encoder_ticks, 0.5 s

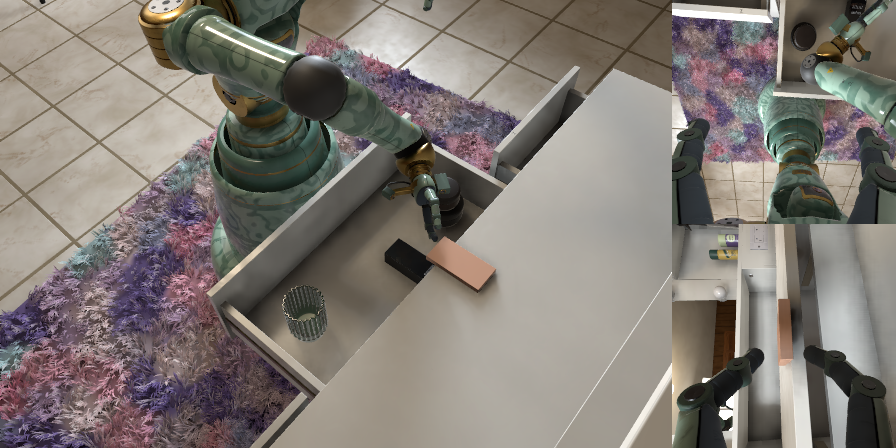R joints 107 -2 -144 86 40 -103 -37, 515 -104 152, 77 -64 -7, -9 0 -100, 23, tips 0 -17 96, 0 17 97. L joints 149 25 -108 83 132 -100 145, 389 73 425, 0 1 -100, 0 -100 -1, 83, tips 0 50 96, 0 -49 97. Torso joints 179. Camera 799 -565 916, -44 39 -81, 74 67 -8
3269,2023,409,3031,2508,880,1630,23,0,-17,96,0,17,97,3745,2329,815,2989,3547,908,3692,83,0,50,96,0,-49,97,179

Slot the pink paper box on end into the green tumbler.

3260,2048,415,3014,2475,894,1615,24,0,-17,96,0,17,97,3747,2328,815,2987,3548,907,3692,83,0,50,96,0,-49,97,178
